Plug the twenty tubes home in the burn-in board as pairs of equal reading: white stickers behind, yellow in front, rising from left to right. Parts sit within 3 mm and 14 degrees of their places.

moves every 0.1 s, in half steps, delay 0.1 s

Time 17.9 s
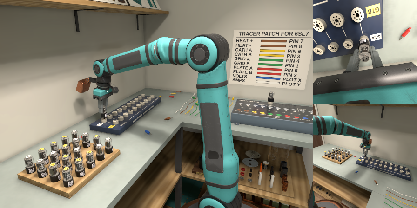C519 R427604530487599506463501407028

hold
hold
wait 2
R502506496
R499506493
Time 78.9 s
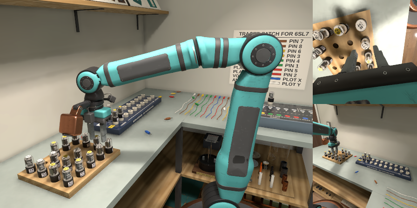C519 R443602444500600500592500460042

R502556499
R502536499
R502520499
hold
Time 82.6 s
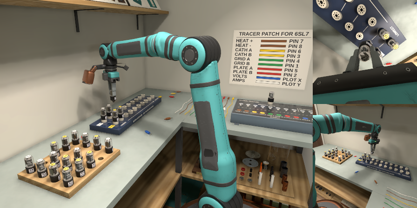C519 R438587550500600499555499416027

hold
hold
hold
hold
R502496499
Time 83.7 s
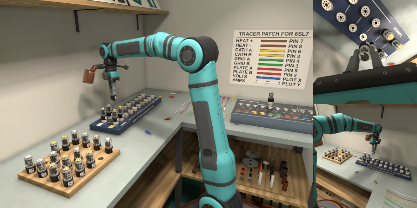C519 R438587552500600500554500416027

R502558506
R501576507
R500566506
R500550503
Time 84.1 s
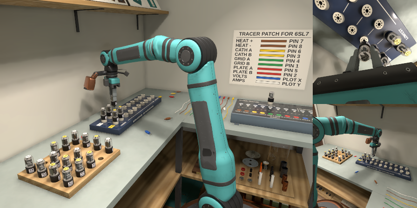C519 R438598553500600500554500416028

R501534502
R504518502
R507508505
hold
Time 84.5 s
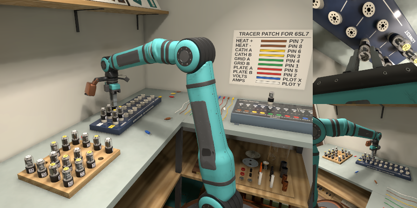C519 R438604554500600500554500416028

R504502502
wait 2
R502502496
R502502493
R501502492
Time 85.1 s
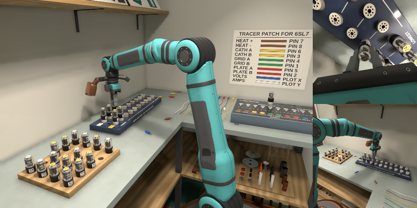C519 R438604554500600500554500416028

R498502491
R496502493
hold
hold
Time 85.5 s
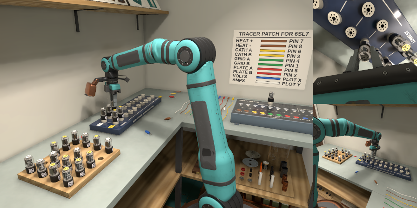C519 R438604553500600500554500416028

hold
R500502497
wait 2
R500504497
R502504496
hold
R500502494
R498502494
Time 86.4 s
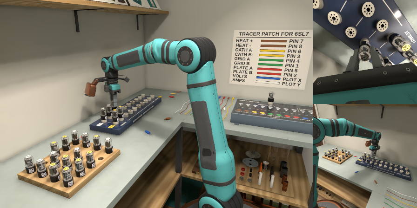C519 R438604553500600501554501416027

R497502497
hold
hold
R499504498
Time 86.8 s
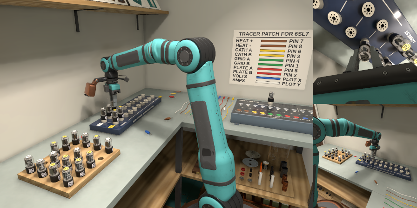C519 R438604553501600501554500416027

hold
R500502500
R502502499
R503502497
R502498496
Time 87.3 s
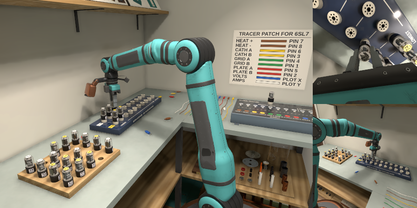C519 R438605554501600500554500416027

R502498496
R500502497498500501500
R500506497
R500510497
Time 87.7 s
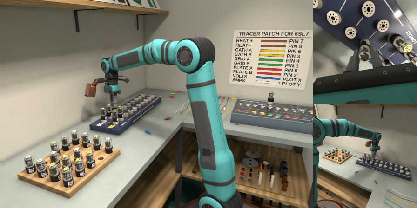C519 R438606554500600500554500416027

R500510497498500501500
R500510497
R502514499
R500514497498500501500
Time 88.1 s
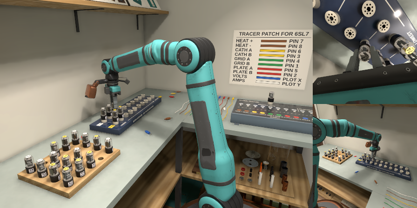C519 R438607554500600500554500416027

R500516497
R500516497497500503500
hold
R502518499
R502518499498500501500
hold
R502498499500500500500
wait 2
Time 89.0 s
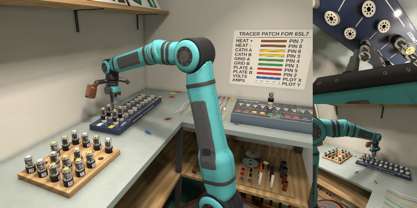C519 R438608554500600500554500416028

hold
hold
R502498499500500500510
hold
hold
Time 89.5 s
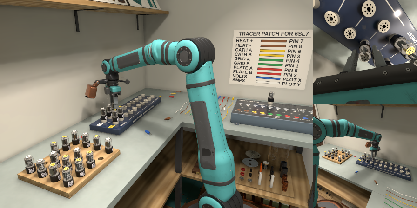C519 R438608554500600499554500416037

hold
R502496499500500500504
R502496499
R502494499
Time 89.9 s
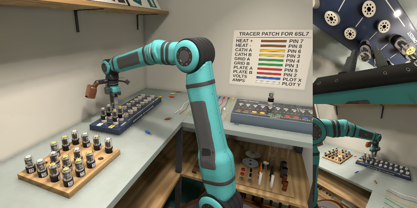C519 R438608554500600499554500416041

R503476497
R503456497
R503432497
R499424493
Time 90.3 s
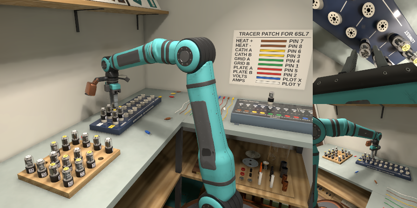C519 R438603554500600499554500416041

R486440459
R469468416
R458490385
R454496378
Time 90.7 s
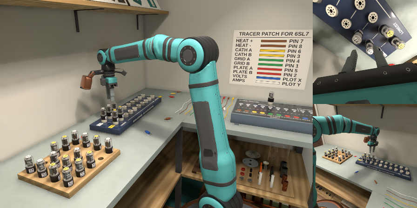C519 R434593544500600500554500416041

R454498378
R452498378
R452498378
R452500378
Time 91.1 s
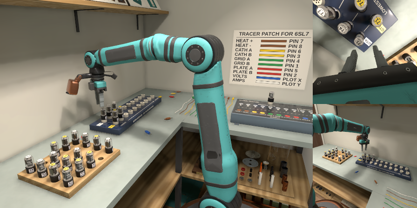C519 R425593521500600500554500416041

R453498376
R453498376
R452500378
R452500378498498501500
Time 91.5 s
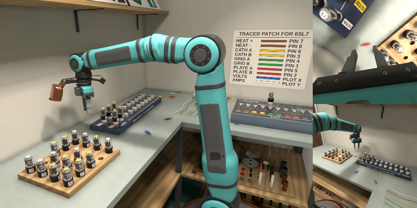C519 R416593498500600500554500416041

R453506379
R453512379
R453518379
R453522379500500500500
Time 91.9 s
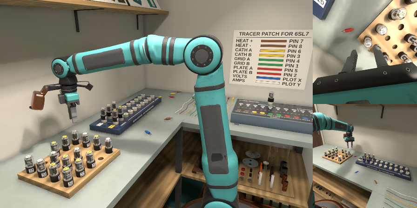C519 R407595476500600500555500416041

R453524379
R455522385
R468516414
R483508454
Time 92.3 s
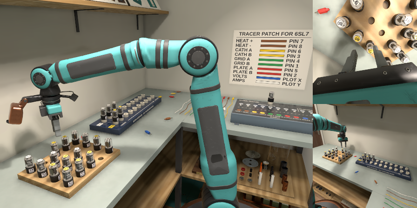C519 R398600454500600501555501416041

R494502484
hold
hold
hold
hold
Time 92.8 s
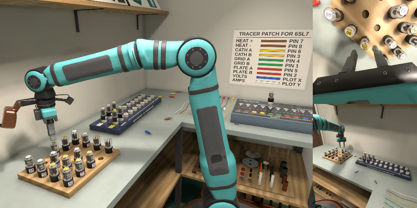C519 R396601450500600500555500416041

hold
hold
R503498500
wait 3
R500528500
R500556500
R500568500
